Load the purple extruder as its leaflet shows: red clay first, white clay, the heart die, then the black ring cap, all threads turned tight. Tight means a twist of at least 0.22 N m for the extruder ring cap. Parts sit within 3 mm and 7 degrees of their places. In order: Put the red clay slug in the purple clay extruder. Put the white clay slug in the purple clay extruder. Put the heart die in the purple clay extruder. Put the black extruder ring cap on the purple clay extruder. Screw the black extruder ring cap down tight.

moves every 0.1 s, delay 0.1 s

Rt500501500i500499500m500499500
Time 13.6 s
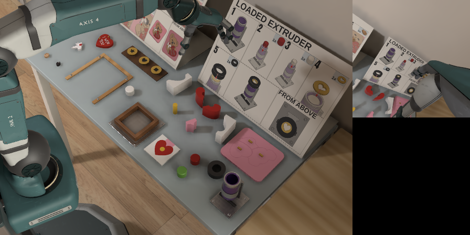C553 R518701461500600500590500543096t515488623i521606624m504606625e414655408

R500506497500501500500t500512501i500488501m500488500
R499515492500502500500t500511501i500486501
R498524486500503500500t500514501i500487500m500488500
R498530482500504500500t500513500i500488500m500488500
R499536479500504500500t500512500i500488500m500488500
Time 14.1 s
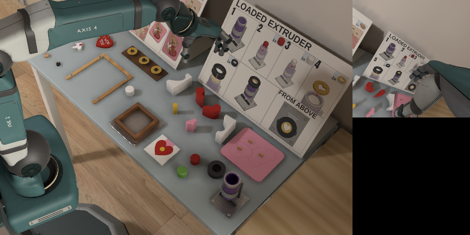C553 R518708457500600500592500540074t515502625i521590625m504593625e412655407

R499541477500505500500t500512500i500489500m500488500
R498543475500505500500t500504500i500495500m500495500
R498543474500505500500t500503500i500497500m500495500
R498544474500506500500t500503500
R498544474500506500500t500506499i500495499m500497499
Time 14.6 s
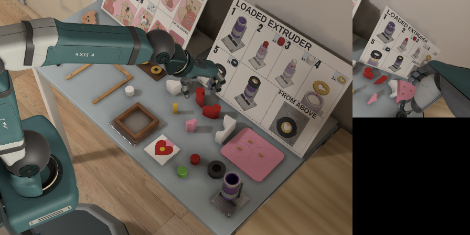C553 R517730445500600500595500531050t515514625i521578625m504579625e409655406

R498543474500506500500t500500499i500499500m500499500
R499542474500506500500t500507499i500495499m500496499
R499541476500505500500t500499500i500502500m500500501
R499538479499504500500
R499533483500504500500t500497501
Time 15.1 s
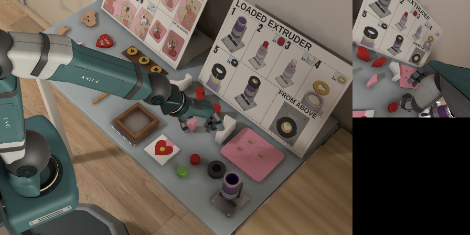C553 R516753433500600500598500521042t515519624i521575625m504576625e414655407

R499528486500503500500
R499524490500502500500m500500499
R500519494
R500513497
hold
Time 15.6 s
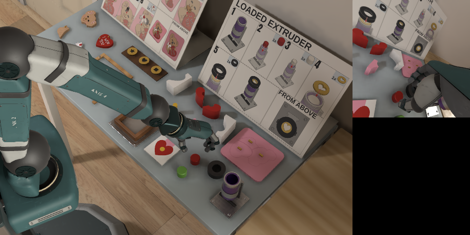C553 R515767428500600500599500517046t515516625i521577625m504577625e422656408

R500501499500500500500
hold
R500500500
R500505500
R500513500
R500519500
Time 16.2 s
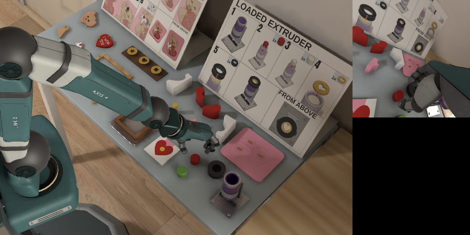C553 R515769428500600500599500517046t515516625i521577625m504577625e425656408

R500521500
R500519500
R500515500
R500509500
hold
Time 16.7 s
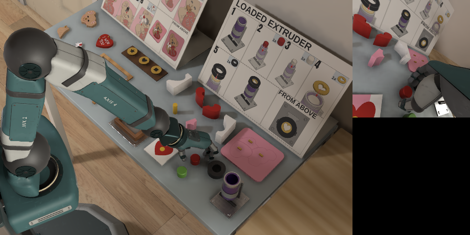C553 R515778428500600500599500517046t515516625i521577625m504577625e432658409

hold
Rt500502500
Rt500506500i500496501m500496501
hold
Rt500505500i500496500m500495500
Rt500505500i500494500m500494500
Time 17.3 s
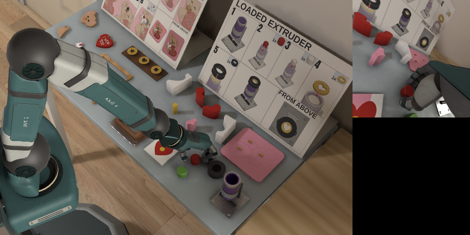C553 R515779428500600500599500517038t515521625i521574626m504574626e433658409

Rt500505500i500494500m500494500
Rt500505500i500495500m500495500
Rt500505500i500494500m500494500
Rt500505500i500494500m500494500
Rt500500499i500499500m500497500
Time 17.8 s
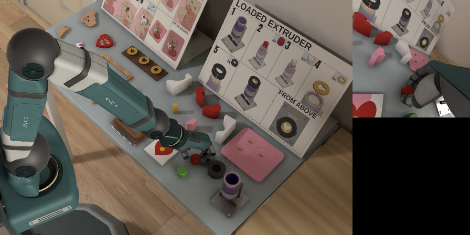C553 R515779428500600500599500517024t515527625i521566626m504566626e433658409

Rt500506498i500497499m500499499
Rt501511497i500495498m500498498
Rt501514497i500493498m500497498
R500494500
R501483500i499492498m500496499
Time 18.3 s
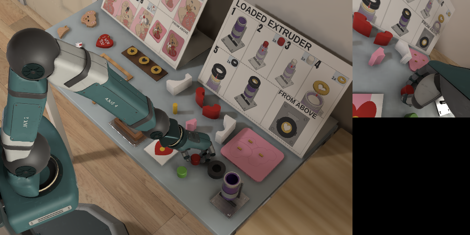C553 R515779428500600500599500517022t515529624i522565625m504565625e433658409

R505472501
R510465502
R520463504
R530464506
R538467507
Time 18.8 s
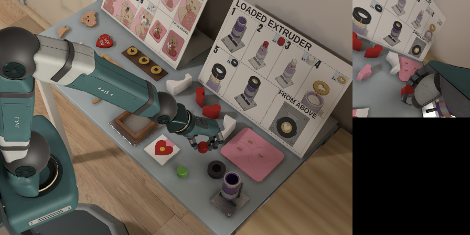C553 R522762429500600500599500517022t515529624i521565626m504565626e425656408

R542471508
R544474508
R545475509
R543476509
R541477508
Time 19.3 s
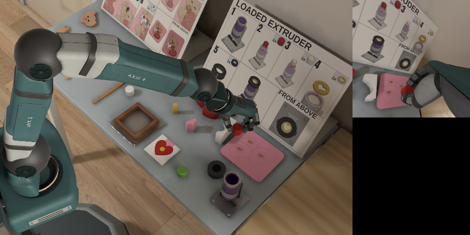C553 R545747433499600500599501517022t515529624i521565626m504565626e436659410

R537479507
R533482506500500499500
R527484505
R523487504
R515492503
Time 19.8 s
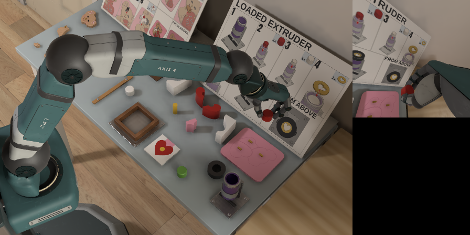C553 R563737437499600500599501517022t516529624i521565626m504565626e451666413

R506497501
hold
hold
hold
B495500497
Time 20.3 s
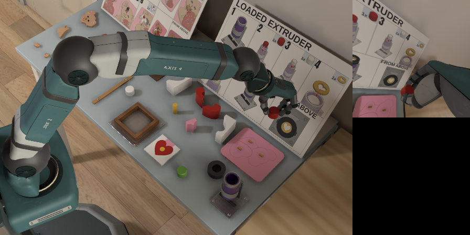C553 R565736437500600500599500517022t515529624i521565626m504565626e452666413

R500500500 B483500488
B468501476
R498498498 B455501467
B447502463
R499499500 B446502462
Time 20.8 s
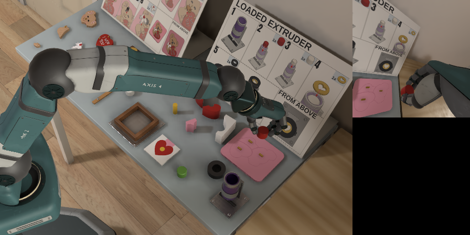C553 R554736418500600500600500510022t516529624i521565626m504565626e441666405

Rt500511497m501495498 B452502465
B462501473
B477501484
R501501502
hold
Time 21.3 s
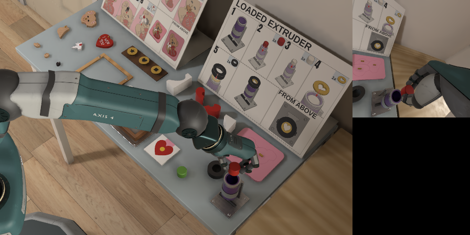C553 R536735394500600500600500500022t515528624i521565626m504565625e421666391

hold
hold
R500499499
hold
hold
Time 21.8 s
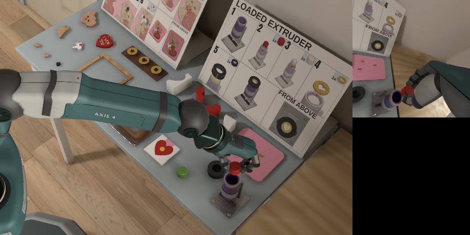C553 R537736395500600500600500500022t515528624i521565626m504565625e421666391

hold
hold
R500507500
R499514500
R499518500
R499518500
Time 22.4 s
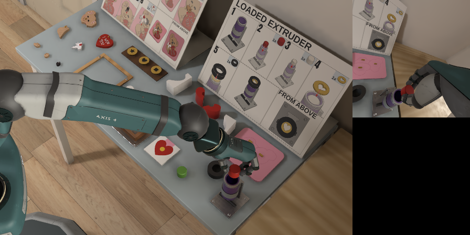C553 R537740395500600500600500500022t515528624i521565626m504565625e422667391

R499516500
R500514500
R500511501
R500508500
R500504500
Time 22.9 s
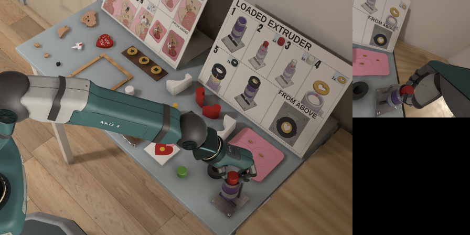C553 R537747395500600500600500500022t515528624i521565626m504565625e423668391

hold
hold
R499501500t500506499i500496499m500498499
R499500500t500501500i500501500m500500501
Rt500498500i500502500m500502500
R500498500t500496500i500504500m500504500
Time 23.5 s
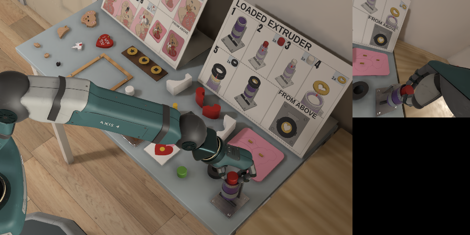C553 R536747395500600500600500500024t515527625i521566626m504566626e423668391

R497491504500499500500t500490500i500511500m500511500
R493483510500498500500t500489500i500511500m500511500
R485485520500496500500t500493500m500507500
R477494531500494500500
R472502539500492500500
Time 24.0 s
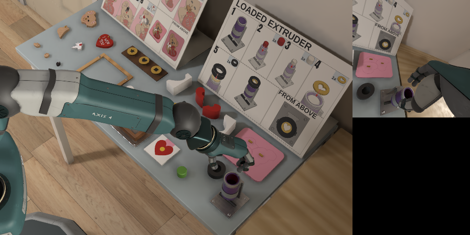C553 R532742401500600500600500504046t515516625i521577626m504577626e419665392

R469506542500492500500
R468509544500491501500i500499500
R468509545500491501500
R468509545500490500500
R468509545500490500500
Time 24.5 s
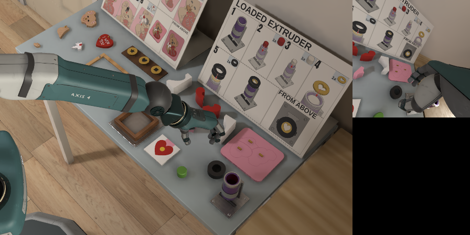C553 R515746423500600500598500520046t515516625i521577626m504577626e408660396

R468509546500490501500
R468510546500489501500
R467509546500489500500
R466509546501489500500
R467509546501489501500
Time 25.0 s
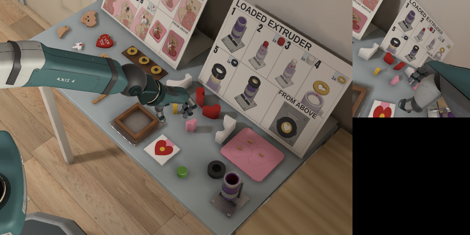C553 R498751446501600500592500540046t515516625i521577626m504577626e401658400

R467509546500489501500
R467510546500488500500
R467510546500488500500
R467509546501488500500
R467509545501489500500
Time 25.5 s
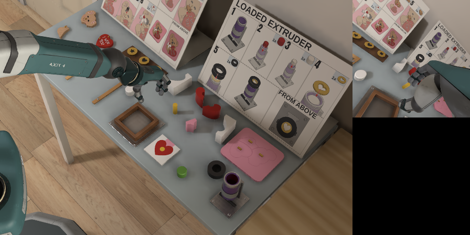C553 R481756469500600499581500559046t515516625i521577626m504577626e398658405

R469510542501490501500
R472511538500491501500
R476512532500492500500
R481513526501493500500
R487515518501496500500
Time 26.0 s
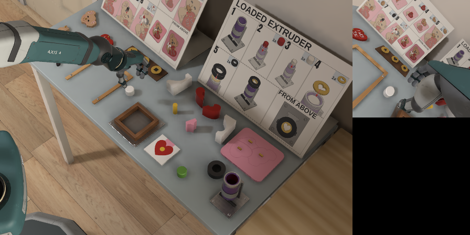C553 R467762488500600500569500572046t515516625i521577626m504577626e398660411

R492515510500498500500
R496510504
hold
R499500501
R499500501500500500500
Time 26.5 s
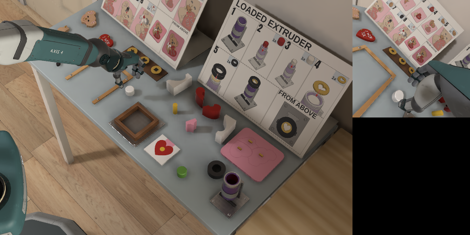C553 R464767491500600500567500574046t515516625i521577626m504577626e400661415

hold
R500500500
R500504500
R500513500
R500519499
R500521499
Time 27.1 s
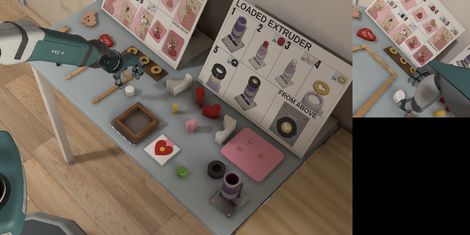C553 R464771492500600500567500574046t515516625i521577626m504577626e402663418

R500519499
R500515500
R500510500
hold
hold
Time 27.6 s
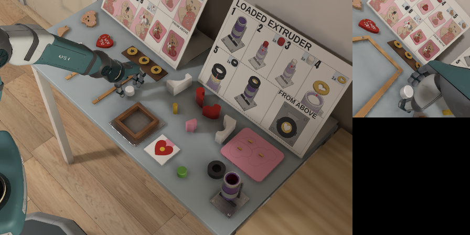C553 R464779491500600500567500574046t515516625i521577626m504577626e405665421

hold
Rt500506500i500495500m500494500
hold
Rt500506500i500494500m500494500
Rt500505500i500494500m500494500
Rt500505500i500494500m500494500
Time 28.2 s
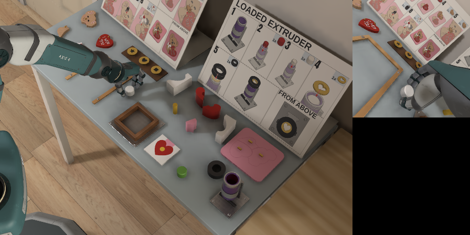C553 R464779491500600500567500574035t515521625i521572626m504571626e405665421

Rt500505500i500494500m500494500
Rt500505500i500494500m500494500
Rt500503500i500494500m500494500
Rt500504499i500498499m500499499
Rt501509497i500496498m500499498
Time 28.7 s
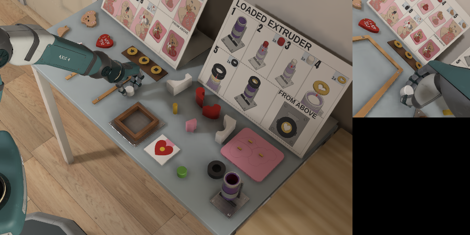C553 R464779491500600500567500574023t515525625i521564626m504563626e405665421

Rt501514496i500494498m500498498
Ri499493498m500496499
R500494500t500508498i499495498m500496499
R501483499i499494498
R504473495500502500500
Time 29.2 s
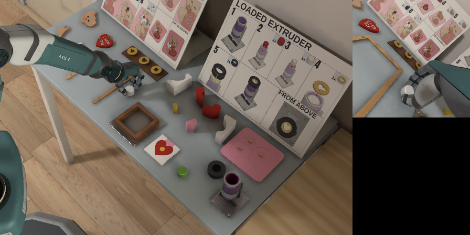C553 R464777491500600500567500574022t515528624i521565625m504565626e404664419

R508467488500503500500
R515467479500506500500
R523472469500508500500
R529479463500510500500
R531485459500511500500
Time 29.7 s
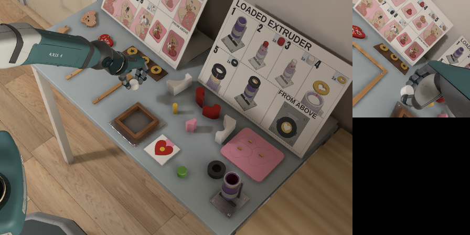C553 R470762483500600500573500568022t515527624i521564625m504564626e399660411

R532488457499511500500t501510498
R533489456499511500500t501511497i500493498m500496498
R534489456500512500500t501512497
R534488455500512500500
R533488455499511500500
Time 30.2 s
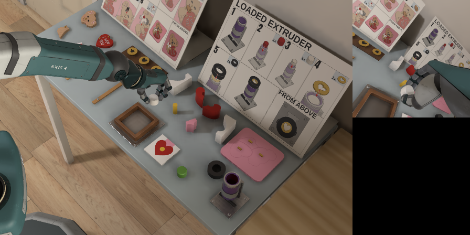C553 R487755462500600500586500551022t515528624i521564625m504564625e399658404

R533489455499511500500
R533489455500511499500
R533489455500511499500
R533489455499510500500
R533489455499510500500
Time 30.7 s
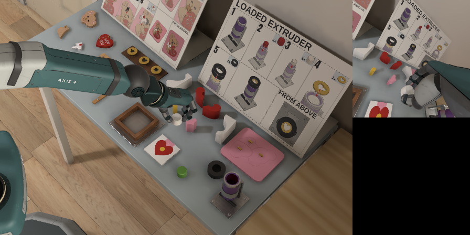C553 R504749439500600501595500533022t515528624i521564625m504564625e402659399

R533489455500510499500
R532488455500510499500
R531489455500509500500
R531489456499509500500
R529490460500508500500
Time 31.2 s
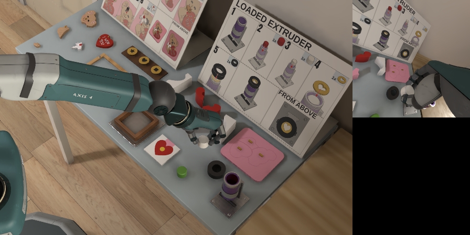C553 R522742414499600500599500513022t515528624i521564625m504564625e412662395

R526492464500507499500
R522495468499506499500
R518497472499504500500
R514501479500503500500t500508499i499495499
R510505485500503499500
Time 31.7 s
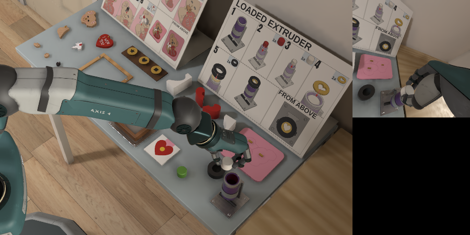C553 R534739398499600500600501502022t515528624i521564625m504564625e421666391

R505505491
R502503496m500497499
hold
hold
hold
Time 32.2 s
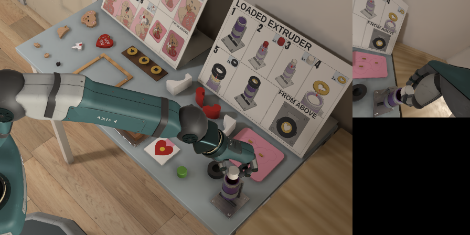C553 R537741395500600500600500500022t515527625i521564625m504564625e422667391

R500505500
R500511500
R500513500
R500512500
R500510500
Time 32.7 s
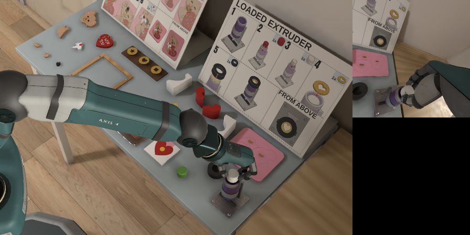C553 R537745395500600500600500500022t515527625i521564625m504564625e423667391

R501507500
hold
hold
Rt500507498i500496499m501498499
R499500500t500502500i500499500m500499500
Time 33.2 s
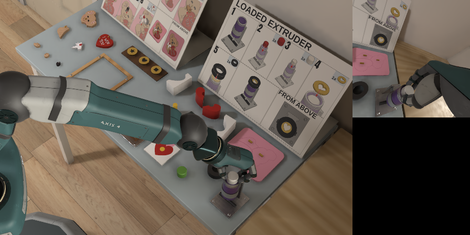C553 R537747395500600500600500500022t515527625i521564625m504564625e424668391

Rt500499500i500501500m500501500
R500498500t500497500i500503500m500503500
R500491500t500495500i500505500m500505500
R500483500t501489500i500512500m500512500
R500479500t501491500i500510500m500510500
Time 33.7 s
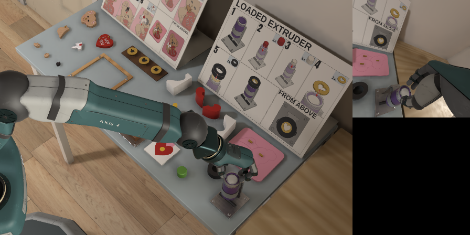C553 R537745395500600500600500500031t514523625i521569625m504569625e423668391

R500481500t500495500
R500488500t500499499
hold
hold
hold
hold
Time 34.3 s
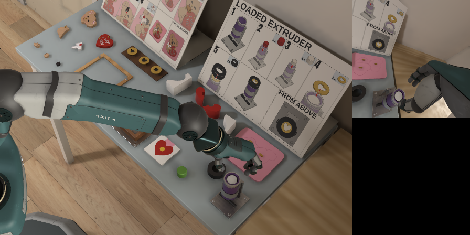C553 R537739395500600500600500500046t515516624i521577625m504577625e421666391

Rt500497501i500504501m500496498
Rt500489502i498514502m501480487
Rt500479501i496522500m501472472
Rt500477498i495521497m502473458
Rt500483497i496514496m501486465
hold
